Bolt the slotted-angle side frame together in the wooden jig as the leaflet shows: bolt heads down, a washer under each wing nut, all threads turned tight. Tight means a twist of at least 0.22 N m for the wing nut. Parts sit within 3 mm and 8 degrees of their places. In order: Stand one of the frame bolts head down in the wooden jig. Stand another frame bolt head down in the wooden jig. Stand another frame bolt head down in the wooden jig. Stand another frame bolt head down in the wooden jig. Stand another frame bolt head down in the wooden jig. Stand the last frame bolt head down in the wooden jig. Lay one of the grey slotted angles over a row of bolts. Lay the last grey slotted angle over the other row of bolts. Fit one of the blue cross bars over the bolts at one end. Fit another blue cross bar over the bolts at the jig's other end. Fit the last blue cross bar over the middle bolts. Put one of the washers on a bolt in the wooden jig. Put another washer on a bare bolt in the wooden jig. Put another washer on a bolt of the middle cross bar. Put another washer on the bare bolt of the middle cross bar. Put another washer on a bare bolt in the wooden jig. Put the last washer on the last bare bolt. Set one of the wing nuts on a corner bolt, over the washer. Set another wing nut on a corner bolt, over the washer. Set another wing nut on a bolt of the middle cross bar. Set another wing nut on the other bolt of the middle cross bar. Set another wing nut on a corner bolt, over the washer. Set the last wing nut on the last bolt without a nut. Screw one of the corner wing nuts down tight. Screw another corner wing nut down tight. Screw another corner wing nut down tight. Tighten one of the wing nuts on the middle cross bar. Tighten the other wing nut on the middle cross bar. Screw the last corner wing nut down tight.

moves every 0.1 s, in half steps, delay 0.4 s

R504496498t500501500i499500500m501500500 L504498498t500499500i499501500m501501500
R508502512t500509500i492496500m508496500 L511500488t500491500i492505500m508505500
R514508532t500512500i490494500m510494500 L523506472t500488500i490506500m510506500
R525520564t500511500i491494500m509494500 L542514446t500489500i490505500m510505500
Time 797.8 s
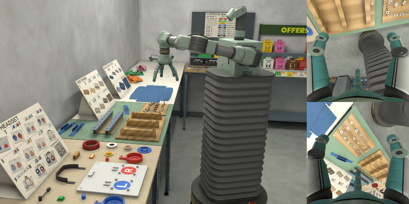C516 R515610803500600500518500402142t500418647i571541647m429541647e554561861 L513598716500600500482500598142t500582647i571459647m429459647e555541659

R537530596t500508499i491495499m509495499 L560522422t500492500i490505500m509505500
R546538621t500506500i491495500m509495500 L577528405t500494500i490505500m510505500
R551542634t500505500i491495500m509495500 L586532394t500495500i490506500m510506500
R552544638t500506500i490494500m510494500 L589534389t500495500i491506500m509506500
R553546641t500507500i490494500m510494500 L589536386t500493500i490506500m510506500
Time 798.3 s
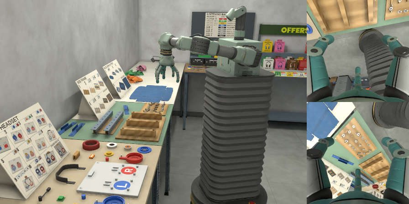C516 R518613810500600500518500402123t500431647i560535647m440535647e558562865 L518600710500600500482500598123t500569647i560465647m440465647e557541654

R551546639t500508500i490494500m510494500 L589536386t500492500i490506500m510506500
R551546639t500508500i490494500m510494500 L589536386t500491500i490506500m510506500
R550544635t500508500i490494500m510494500 L587534387t500492500i490506500m510506500
R548540631t500508500i490494500m510494500 L589534386t500492500i490506500m511506500
R541532609t500508500i489494500m511494500 L590536387t500492500i489506500m511506500
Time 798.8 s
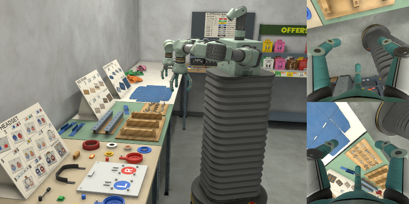C516 R528623841500600499518499402094t500441647i545526647m455526647e583563881 L536608687500600500482500598094t500560647i545474647m454474647e572546629

R532524581t500511500i489494500m511494500 L590536387t500489500i489506500m511506500
R520514549t500512500i489494500m511494500 L589536386t500488500i489506500m511506500
Rt500512500i489494500m511494500 L587536385t500488500i489506500m511506500
R503500506t500512500i490494500m510494500 L583534392t500487500i495503500m505503500
Rt500513500i495497500m505497500 L579532399t500487499i495503499m505503499
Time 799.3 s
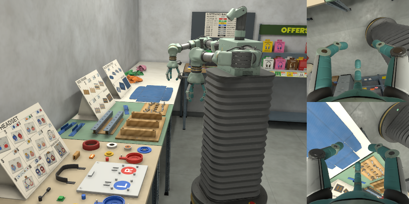C516 R538633870500600499518499402063t500453647i531518647m469518647e604560888 L556617662500600500482500598062t500547647i530483647m470483647e598552609

Rt500513500i496497500m504497500 L567526418t500487499i496502499m504502499
R503498500t500507500i498499499m502499499 L550518437t500497499i494504498m506504498
Rt500506497i489493495m511493495 L531510463t500491496i484510492m516510492
Rt500504500i499499500m501499500 Lt500499500i499501500m501501500
Rt500506498i493496497m507496497 L505500494t500491497i492504496m508504496
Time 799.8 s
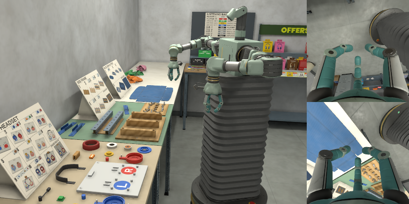C516 R540634874500600500518500402029t500473647i518510647m482510647e607559888 L574625637500600500482500598031t500527647i519489647m481489647e631559599

Rt500511496i489494494m511494494 Lt500501502i508495504m492495504
Rt500501500i501501500m499501500 Lt500499500i499500500m501500500
Rt500497502i507504503m493504503 Lt500495498i493504496m507504496
Lt500501502i504498502m496498502
Lt500502502
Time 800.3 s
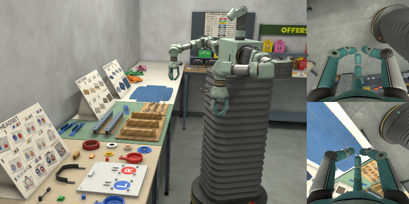C516 R540634874500600500518500402012t500483645i511506645m489506645e607559888 L580627631500600500482500598010t500517644i509495643m491495643e642561599

R504494498 L503496500
hold
L503496500
hold
hold
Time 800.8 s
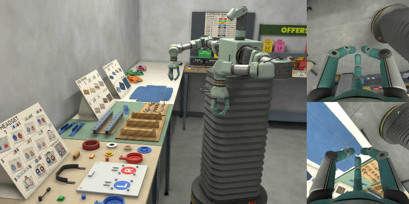C516 R540634874500600500518500402019t500482646i515508646m485508646e607559888 L580627631500600500482500598018t500518646i514492646m486492646e642561599

B501501500
B504505500
B509514500
B515523500
B522532501
B527540501
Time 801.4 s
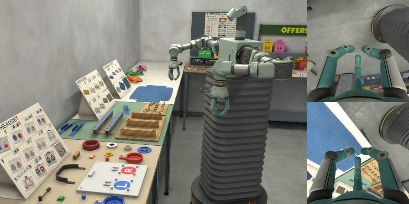C516 R540634874500600500518500402019t500482646i515508646m485508646e607559888 L580626631500600500482500598021t500519646i516491647m484491647e642561599

B531546501
B535550501
B537553501
B538555501
B537555501
